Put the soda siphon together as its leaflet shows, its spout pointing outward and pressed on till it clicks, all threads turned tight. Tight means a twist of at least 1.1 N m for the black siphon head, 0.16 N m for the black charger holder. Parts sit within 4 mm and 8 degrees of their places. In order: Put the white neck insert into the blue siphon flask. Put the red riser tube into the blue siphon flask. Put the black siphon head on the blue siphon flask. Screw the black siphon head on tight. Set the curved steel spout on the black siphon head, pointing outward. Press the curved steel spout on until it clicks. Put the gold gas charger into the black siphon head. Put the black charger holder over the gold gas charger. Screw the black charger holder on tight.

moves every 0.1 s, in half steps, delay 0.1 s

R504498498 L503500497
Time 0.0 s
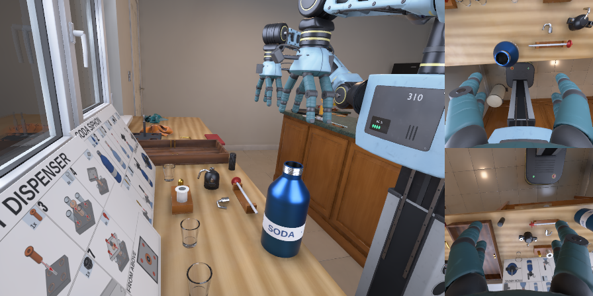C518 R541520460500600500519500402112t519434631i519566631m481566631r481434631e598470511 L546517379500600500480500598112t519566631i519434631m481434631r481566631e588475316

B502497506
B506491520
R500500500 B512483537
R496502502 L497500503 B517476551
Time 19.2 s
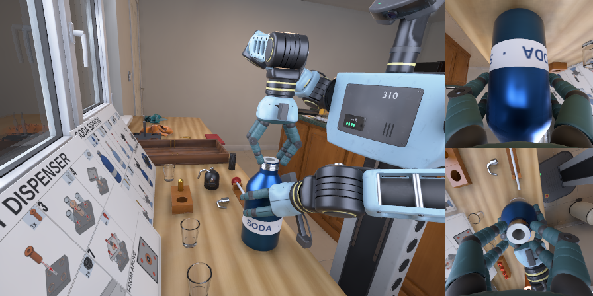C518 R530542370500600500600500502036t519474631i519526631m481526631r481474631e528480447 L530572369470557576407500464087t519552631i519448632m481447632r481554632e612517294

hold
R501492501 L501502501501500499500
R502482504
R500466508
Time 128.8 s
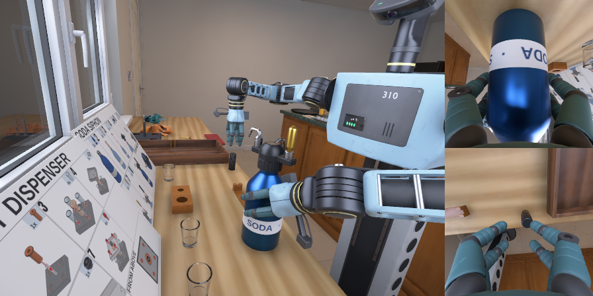C518 R514566476502600499484502599035t519474631i519525631m481526631r481474631e568518528 L530572369470557577407499464084t519549632i519449632m481449632r481551632e612517294

hold
hold
hold
hold
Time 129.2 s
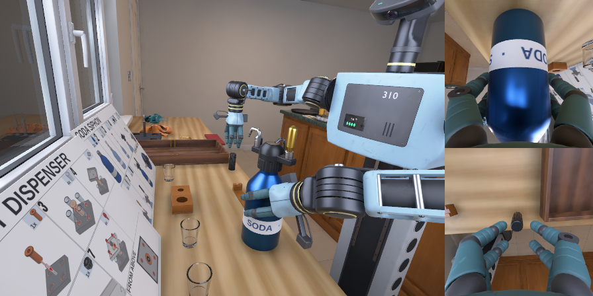C518 R514568481500600500480500598035t519474631i519525631m481526631r481474631e573520529 L530572369470557577407499464084t519549632i519449632m481449632r481551632e612517294

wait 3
R501498499
hold
hold
R503506497t500504500i500496500m500496500r500505500
R504514496
R506528494t500504500i500496500m500496500e503508500
R508540494t500501500i500499500m500499500
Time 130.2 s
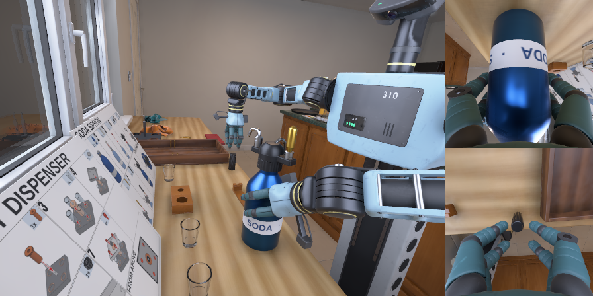C518 R514569480500600500481500598030t519477631i519523631m481523631r481477631e573520529 L530572369470557577407499464084t519549632i519449632m481449632r481551632e612517294

R507548496t500504499i500494498m500494498r500506498
R506552497t500501500i500498500m500498500r500502500
R503548497t500503500i500494499m500494499r500506499
R503542497t500500501i500500501m500500501r500501500
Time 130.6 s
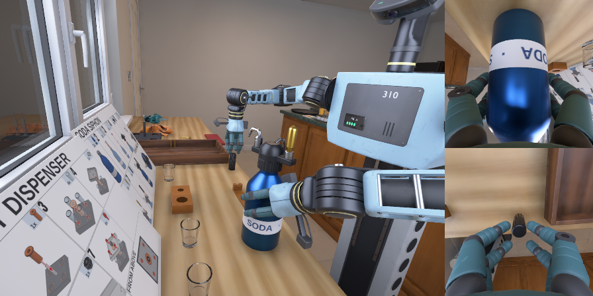C518 R515576480500600500481500598023t519480630i519519630m481519630r481482630e573520529 L530572369470557577407499464084t519549632i519449632m481449632r481551632e612517294

R501532499t500504500i500495499m500494499r500506499
R503522500t500499501i500503501m500502501r500497501
Rr500496501
Rm500504501
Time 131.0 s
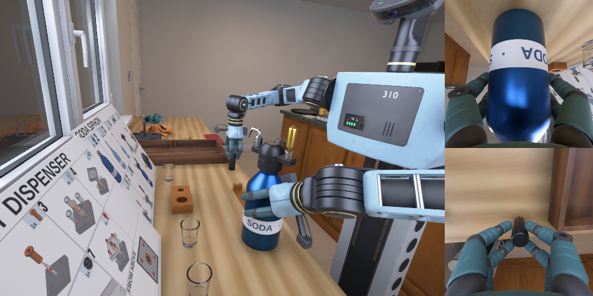C518 R515582479500600500481500598019t519482631i519517630m481516630r481485630e572520529 L530572369470557577407499464084t519549632i519449632m481449632r481551632e612517294

Rt500499500
Rt500506499i500496500m500496500r500504500
hold
Rt500505500
